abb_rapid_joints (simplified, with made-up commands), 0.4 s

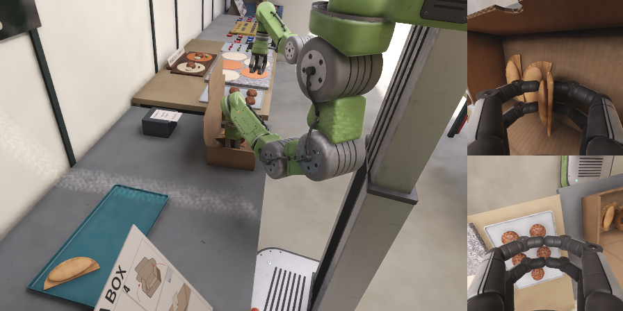R joints 50 9 81 17 67 -149 -75, 403 -545 194, 0 14 -99, 2 99 14, 0, tips 19 -7 130, 18 6 131, -18 6 130, -18 -7 130. L joints -46 -14 54 57 41 -85 -11, 387 -218 30, 10 -50 -86, -16 85 -51, 13, tips 19 15 129, 18 -15 129, -18 -16 129, -18 16 129. Torso joints 710. Base. Camera 95 776 697, 23 -78 -58, -94 -32 7
T_ROB_R: MoveAbsJ [49.7,9.5,81.0,16.9,66.6,-149.2,-75.4], v10, fine, tool0;
T_ROB_R: g_MoveTo 0.0;
T_ROB_R: Set_thumb [18.6,-7.4,129.9];
T_ROB_R: Set_index [18.4,5.6,130.5];
T_ROB_R: Set_middle [-18.4,6.4,129.8];
T_ROB_R: Set_ring [-18.4,-6.9,129.7];
T_ROB_L: MoveAbsJ [-45.9,-13.6,53.5,57.0,41.4,-84.8,-10.5], v10, fine, tool0;
T_ROB_L: g_MoveTo 13.5;
T_ROB_L: Set_thumb [18.7,14.7,129.2];
T_ROB_L: Set_index [18.4,-14.7,128.9];
T_ROB_L: Set_middle [-18.4,-15.8,129.0];
T_ROB_L: Set_ring [-18.4,15.8,129.3];
Set_torso [709.7];
Set_base [0.0,0.0,0.0];

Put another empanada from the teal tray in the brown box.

T_ROB_R: Set_thumb [18.6,-5.9,129.4];
T_ROB_R: Set_index [18.4,3.3,129.0];
T_ROB_R: Set_middle [-18.4,3.9,128.8];
T_ROB_R: Set_ring [-18.4,-4.9,128.7];
T_ROB_L: MoveAbsJ [-45.7,-13.8,53.5,56.9,41.4,-85.1,-10.6], v20, fine, tool0;
T_ROB_L: g_MoveTo 15.3;
T_ROB_L: Set_thumb [18.7,16.3,129.3];
T_ROB_L: Set_index [18.4,-16.2,128.9];
T_ROB_L: Set_middle [-18.4,-16.7,128.8];
T_ROB_L: Set_ring [-18.4,17.2,129.4];
